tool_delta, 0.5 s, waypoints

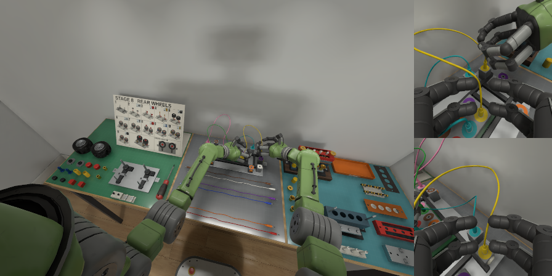R 292 679 561, -47 47 75, 85 0 53, 12, tips 18 -14 130, 18 14 131, -18 15 131, -18 -14 130. L 203 678 513, 79 47 39, 44 0 -90, 12, tips 18 14 130, 18 -14 131, -18 -15 130, -18 15 131. Base. Camera 1631, 0 75 66, 100 0 0

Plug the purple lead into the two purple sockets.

R508501485500500500499t500500500i500500500m500499500r500499500 L508500486500500500499t500500500i500500500m500500500r500500500 B500500500
